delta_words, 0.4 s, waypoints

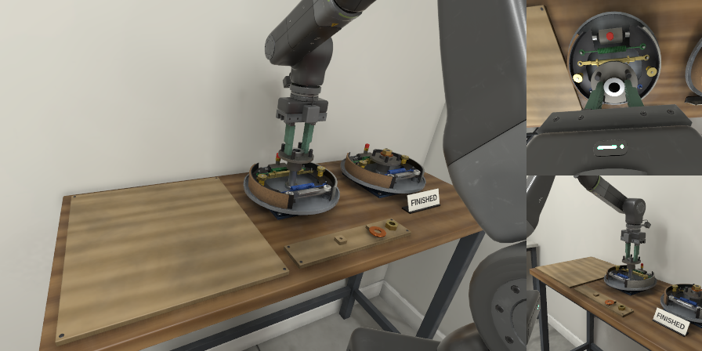R 105 255 697, 0 100 0, 90 0 45, 37. Base. Camera 386, 4 43 90, 100 -9 0

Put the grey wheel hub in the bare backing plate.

R down 9 close 37 B500500500
